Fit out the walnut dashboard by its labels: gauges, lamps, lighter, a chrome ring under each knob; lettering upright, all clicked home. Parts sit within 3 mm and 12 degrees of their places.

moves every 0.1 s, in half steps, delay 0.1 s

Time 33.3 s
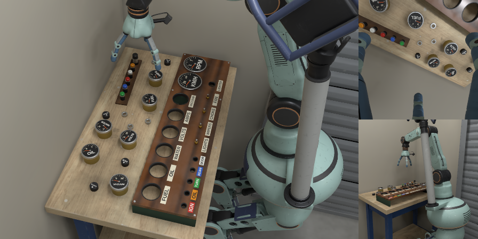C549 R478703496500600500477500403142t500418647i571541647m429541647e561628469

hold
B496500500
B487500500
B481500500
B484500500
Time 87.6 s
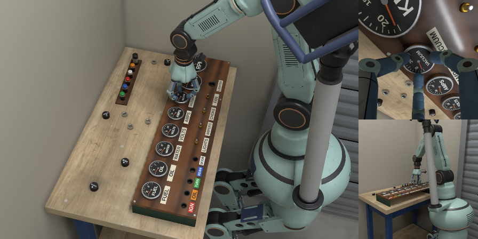C549 R514748498500600500522500402033t500477647i523513646m478513646e571627468

R502518500t500505500i497498500m504497500
R502524500t500505500i496498500
R502532498m504497500
R502532498t500505500
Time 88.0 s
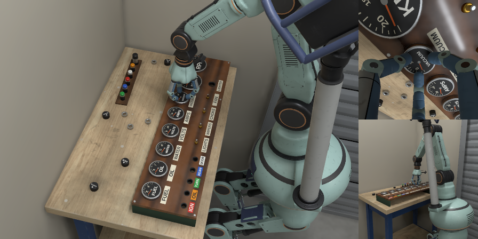C549 R514749499500600501522501402029t500480647i521513646m480513646e570627468

hold
Rt500506499
Ri500499500
R502530498t500502499i499498500m501498500
R502518498t500501499
R500500498t500498499m500498500
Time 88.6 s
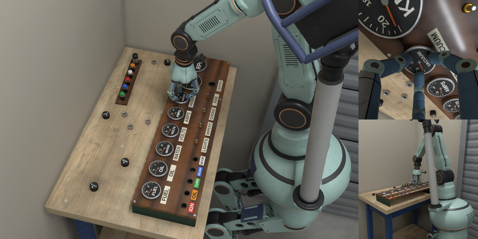C549 R514749499499600501522501402029t500480647i521513646m480513646e570627468

R496468499498510498500t500496500i499499500m499499500
R486434501500520500500
R472434504500528500500
R453450509500536500500
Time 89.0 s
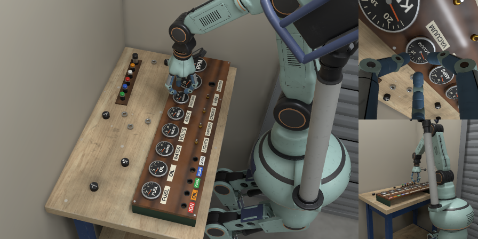C549 R511740499500600501511501401031t500477647i521512646m479512646e574626466

R431476514500540498500
R416498517500546500500
R404520520500552500500
R396534520498558502500
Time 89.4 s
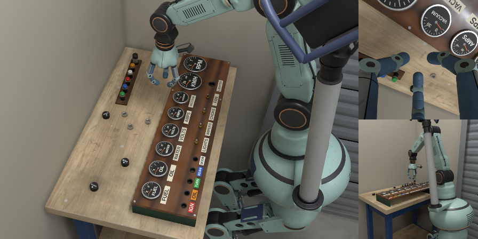C549 R496736502501600501478501402031t500476647i521512646m479512646e567628469

R396544520500562502500
R396548520500562502500
R400548519500556502500
R410546518500548502500
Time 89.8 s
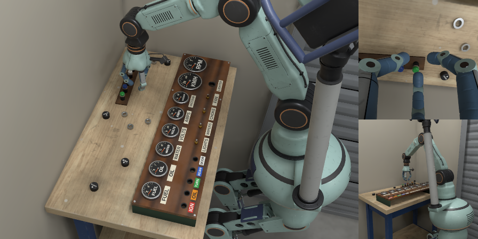C549 R473745506501600500438501422031t500476647i521512646m479512646e547640476

R437536512500530502500
R462526506501512504500
R484512504501504504500
hold
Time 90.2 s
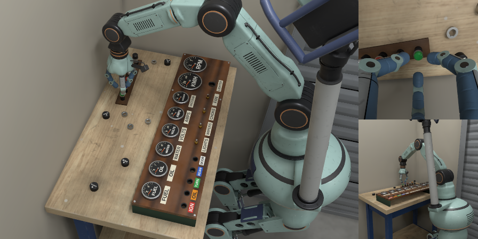C549 R461753508500600500424500435031t500476647i521512646m479512646e535652480

R500500500
hold
R500502500t500505500i496498500m504498500
R500518500
R500534500t500506500i496498500m504498500
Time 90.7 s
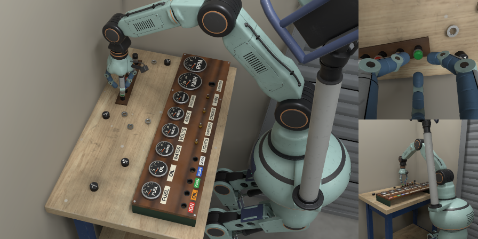C549 R461753509500600500424500435030t500477647i520512646m480512647e535652480

R500534500t500506500i496497500m504498500
R500528500t500505500i496497500m504498500
R502514500t500506500i496497500m504498500
Rt500506500i496498500m504497500
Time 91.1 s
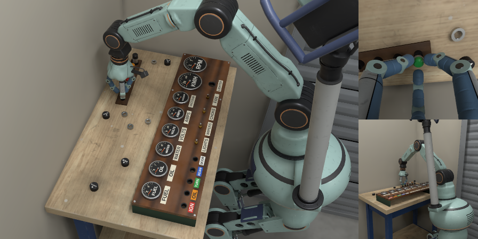C549 R461759509500600500424500435017t500485647i515509647m484509647e533654481

R500500500t500501500i498499500m504497500
Rt500511494i486492492m514492492
Rt500522485i473484479m527485479
R500498500t500530478i464480467m535480467
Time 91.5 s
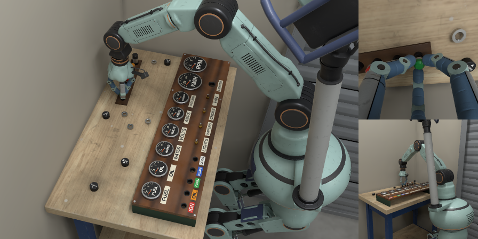C549 R461760509500600500424500435012t500487647i513507647m487507647e533654481

R500484500i465480469m534481469
R502466498t500527481
R509450486
R520442469
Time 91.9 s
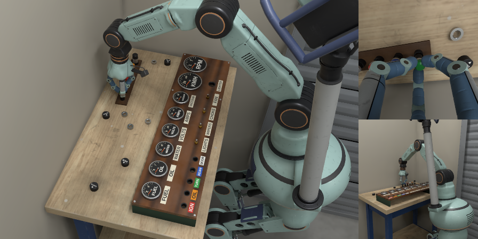C549 R461756508499600500424500435009t500490645i512507646m488507646e534653480

R535446445500502500500
R550456421
R559470407500502498500
R563482399
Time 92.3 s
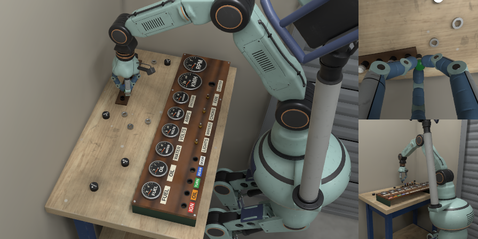C549 R468745497499600501423500436009t500490645i512507646m488507646e543642474

R566490395
R565492397498502498500
R565494397
R566494393500502498500
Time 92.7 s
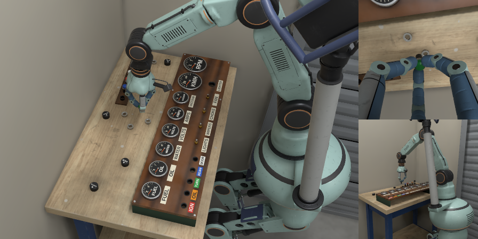C549 R482742474499600501422500437009t500490645i512507646m488507646e556633465

R564494395500502498500
R564494395498502498500
R565494397
R564494395498502498500
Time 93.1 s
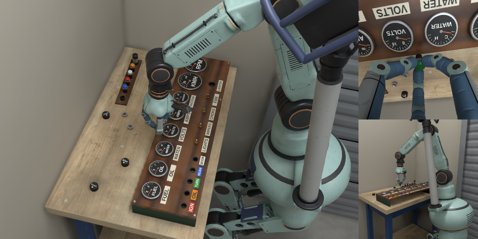C549 R496740451499600501421500438009t500490645i512507646m488507646e568627460

R564494395
R565496397498502498500
R562498402
R555500408
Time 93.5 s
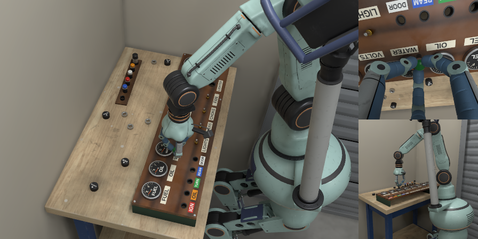C549 R511739428500600501421500439009t500490645i512507646m488507646e575625458

R538504432
R523506458
R510504481
R503502493500502500500
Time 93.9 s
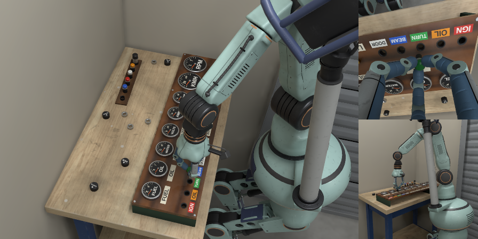C549 R520740413500600500421500439009t500490645i512507646m488507646e575625457

R500500498
hold
R500502500498500500500
R502514502495500503500t500526482i465480468m535481469
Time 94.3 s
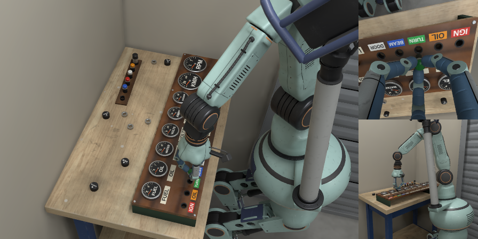C549 R520740412500600500420500440009t500490645i512507646m488507646e575625456

R503526503494500508500
R503532503
R502534502498500502500
R500538500
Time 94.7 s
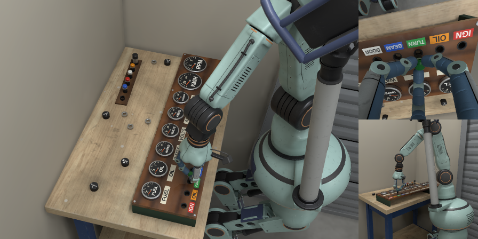C549 R521745413496600497420495440009t500490645i512507646m488507646e575625456

R500540500
R500538500
R500532500
R500528500t500527481i466481470m533480470
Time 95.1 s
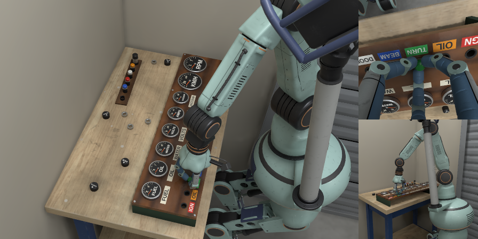C549 R521752413496600497420495440009t500490645i512507645m488507645e570626453

hold
R500520498
R500512498
R500504498
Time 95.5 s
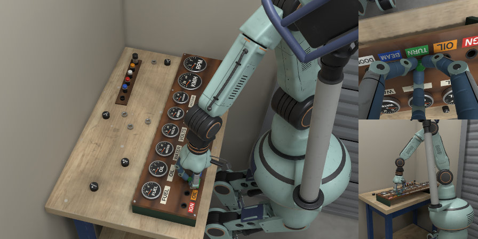C549 R521752413495600497420494440009t500490644i512507645m488508645e570626453

R500498500
R500498500
R500498500
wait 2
R500496500t500515492i481489488m519489488
R500492500t500501500i499500500m501500500
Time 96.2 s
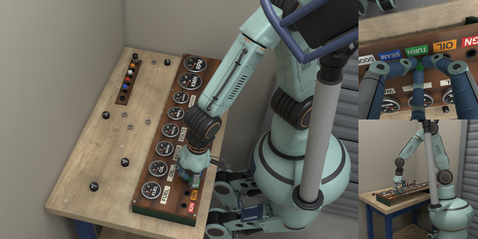C549 R521751413496600497420495440009t500490645i512507645m488507645e571626454

R500480500t500498500i502501500m498501500
R499468504t500496499i503502499m497502499
R485466526t500490500i507504500m493504500
R469476552500498500500t500490501
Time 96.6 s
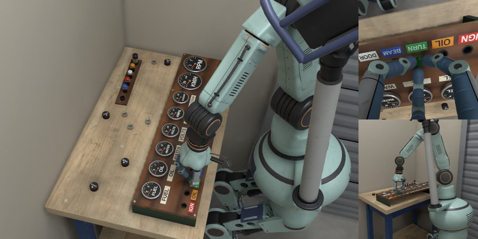C549 R521747413496600497420495440013t500488645i513508645m486508645e573625455

R455488580502496500500t500492501
R445496601502494500500
R439502610502492500500
R439506610504492499500
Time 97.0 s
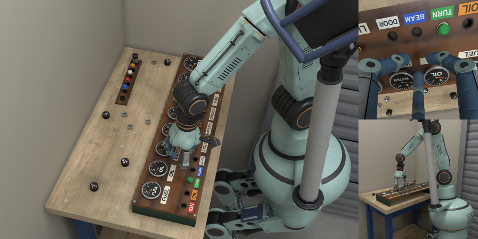C549 R511744429496600497422495438030t500477646i520512646m480512646e575625459

R437508611504492499500
R437508613504492499500
R437506611504492499500
R437506611504492499500
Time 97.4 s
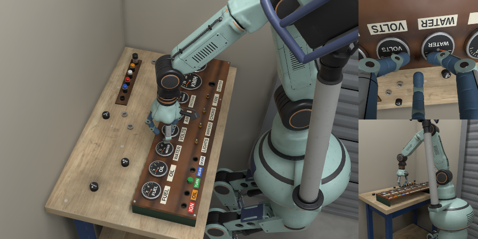C549 R498745453498600497426496433030t500477646i520512646m480512646e567627461

R437508611502492500500
R437508611502492500500
R439508610504492499500
R438508608504492501500
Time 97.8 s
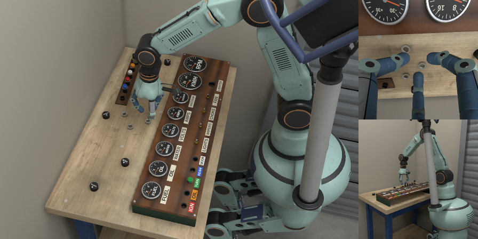C549 R485747478499600498430498429030t500477646i520512646m480512646e556633467

R436508609504492501500
R437510611504492499500
R438516606502492500500
R444518597502494500500
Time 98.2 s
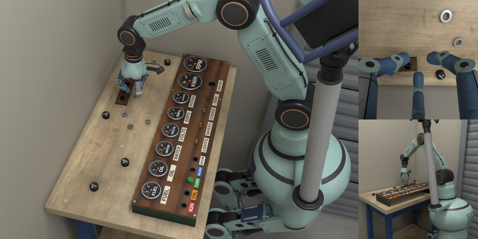C549 R472748502500600499434499425030t500477646i520512646m480512646e543643476

R462520568
R478520540
R489512517
hold
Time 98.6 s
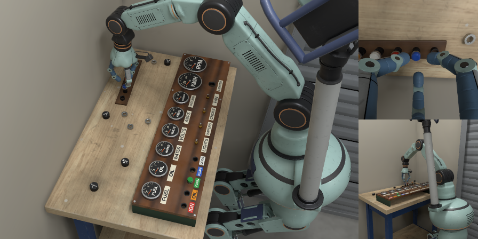C549 R463752518501600500436500423030t500477646i520512646m480512646e535653484

hold
R500500500
R500504500t500504501i497498501m503498501
R500518500
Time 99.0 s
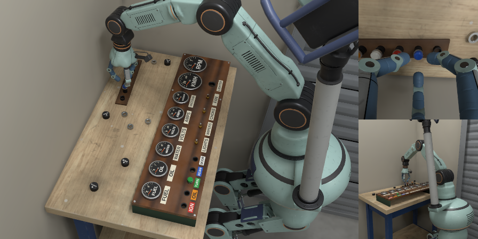C549 R463753518500600500436500423030t500477646i520512646m480512646e535654485

R500534498t500504500i496498500m504498500
R500536498t500506500i495497500m505497500
R500528500t500506500i495497500m505497500
R500512500t500505500i495497500m505497500
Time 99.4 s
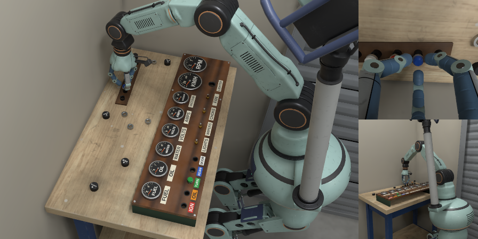C549 R462758518500600500436500423021t500482647i516510647m484510647e533656485

Rt500506500i495497500m505497500
R500500500t500502499i498499499m502499499
Rt500513493i484491490m516491490
Rt500523485i471483477m529483477
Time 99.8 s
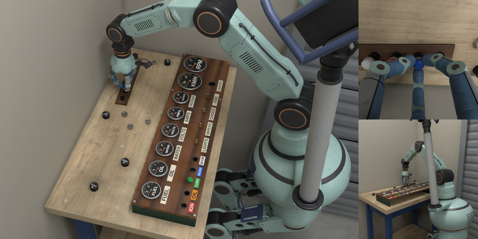C549 R463760518500600500436500423013t500486648i513508648m487508648e533656485

R500498500t500530479i464479467m536479467
R500484500t500528480i465480468
R502466498m535480469
R509450486
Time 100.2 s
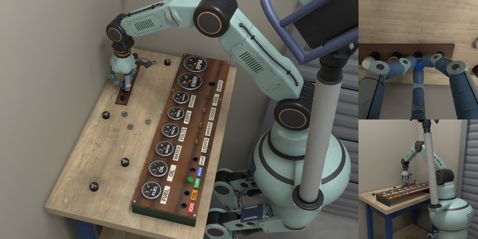C549 R463759518500600500436500423009t500489645i512507646m488507646e533656485

R520442469t500526482
R534444443
R550456421500502498500
R561470406
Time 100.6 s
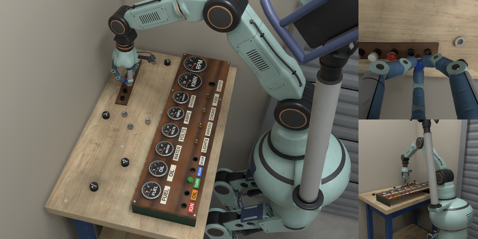C549 R467747511500600500436500423009t500489645i512507646m488507646e540647480

R567480399498502500500
R565490399498502500500
R566492395500502498500
R566494395500502498500
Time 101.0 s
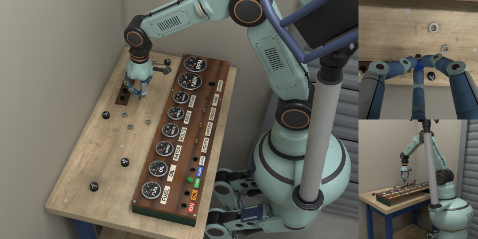C549 R480742490499600500435500424009t500489645i512507646m488507646e553635470

R568494394
R569494396498502498500
R566494395498504498500
R566494395
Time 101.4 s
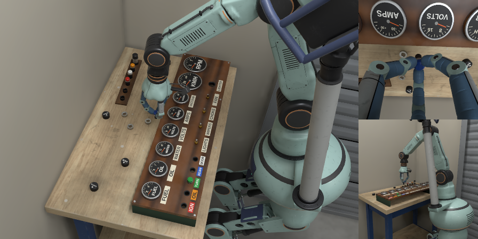C549 R495741467500600501434500425009t500489645i512507646m488507646e567628463

R565494397
R565494397498502498500
R565496397
R563498399500502498500i464481468m535479468
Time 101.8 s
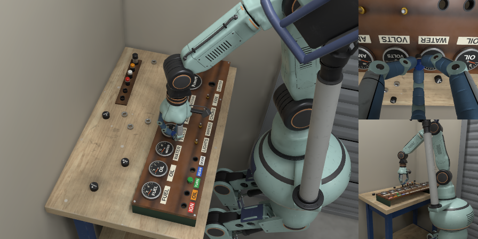C549 R509739444500600501433500426009t500489645i512507646m488507646e578624461

R557498407
R542502431
R525506457
R510506481
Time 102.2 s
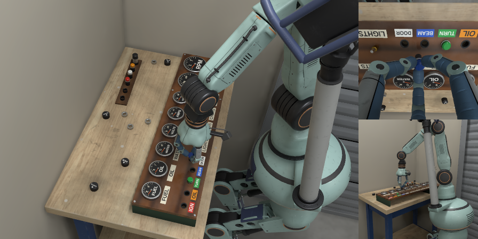C549 R521739425500600501432501427009t500489645i512507646m488507646e581623461

R503502493
R500500498498500500500
R500500500
hold
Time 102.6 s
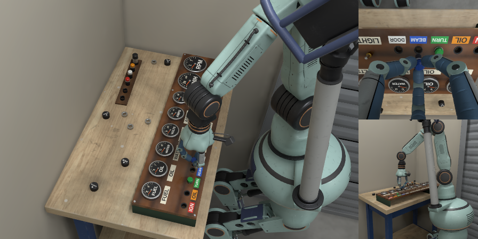C549 R523740422500600500432500427009t500489645i512507646m488507646e580623460

R500502500498500500500
R500514502495500503500
R503528503491500506500
R502532502493500506500
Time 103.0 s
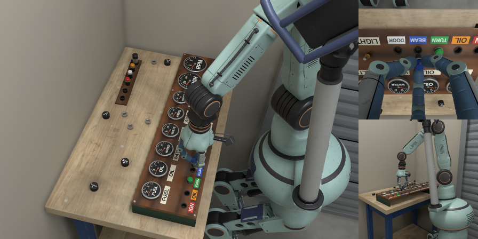C549 R523741423499600498432498427009t500489645i512507646m488507646e581623461

R500532500
R500536500
R500540500
R502538500
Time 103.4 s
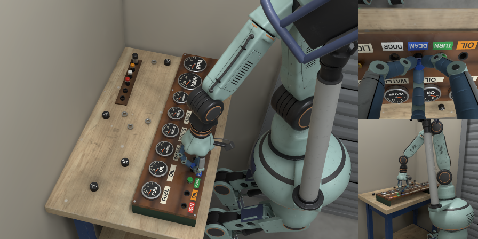C549 R523748423496600495432494427009t500489645i512507646m488507646e578624459

R502532500
R500528500i466480469m535480469
hold
R500520500
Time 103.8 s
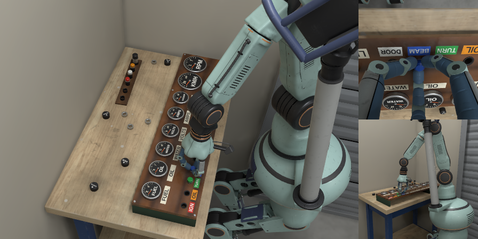C549 R523752423496600495432493427009t500490644i511507645m488507645e575625458

R500512500
R500504500
R500498500
R502496500
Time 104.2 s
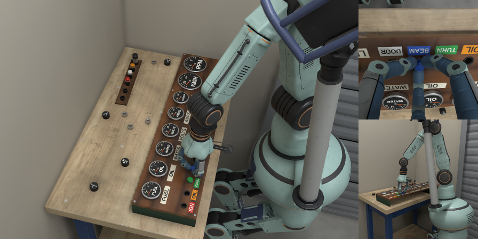C549 R523752423496600495432494427009t500489645i512507645m488507645e575625458

Rt500527482
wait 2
R500496500t500515492i481489487m520489487
R500492500t500500499i499500500m501500500
R502480500t500498500i502501500m498501500
R499466504t500496500i503502500m497502500
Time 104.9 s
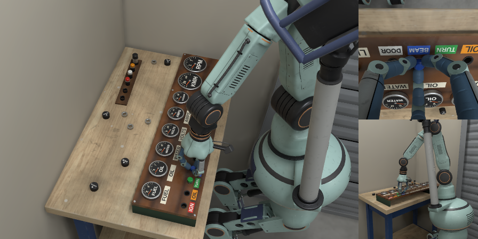C549 R523751423496600495432494427012t500487645i513508646m487508647e576625458

R485466526t500491500i507504499m494504499
R471476554t500491501i507504500m493504500
R453488580502502500500t500493501
R443496599502504500500i503502501m497501501
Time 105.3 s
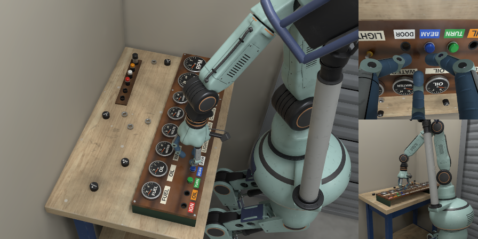C549 R518744431496600495432494427026t500479646i518511646m481511646e580624461

R440502606502504498500t500498501
R438506608504504499500
R437508611504504499500
R437506611504504499500
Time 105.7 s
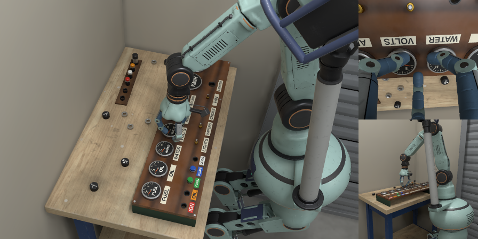C549 R505745455498600496430495429031t500476647i520512646m479512647e575625461

R438506608504504499500
R437508611504504499500
R437508611504504499500
R435508611504504499500
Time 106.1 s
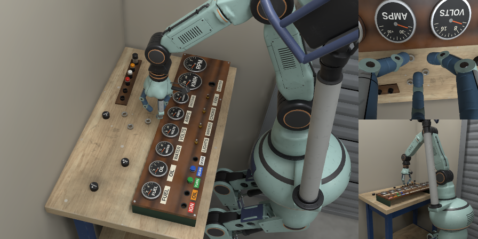C549 R492746479499600497428497431031t500476647i520512646m479512647e563630465

R437508611504504501500
R437508611504504501500
R437508611504504499500
R436510609504504499500
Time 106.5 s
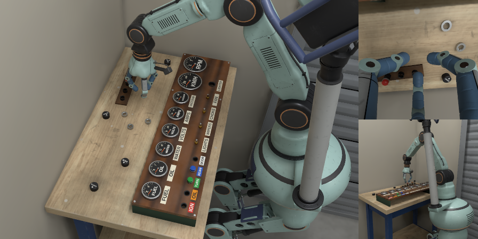C549 R478747503499600498426498433031t500476647i520512646m479512647e550638474

R440514604
R446518594502504500500
R460520569
R476520538
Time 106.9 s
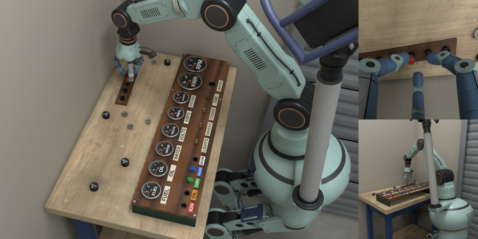C549 R466750525501600499424500435031t500476647i520512646m479512647e538651486

R489512517
hold
hold
hold
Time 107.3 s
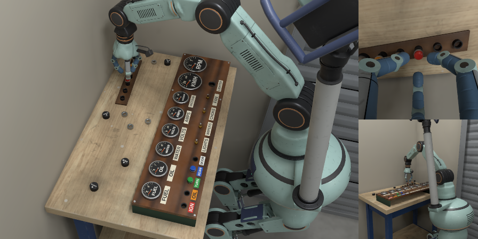C549 R464752528500600500424500435031t500476647i520512646m479512647e535656489

R500520498t500505500i496497500m505498500
R500536498
R500536498t500505500m505497500
R500526500t500505500i496498500m505497500
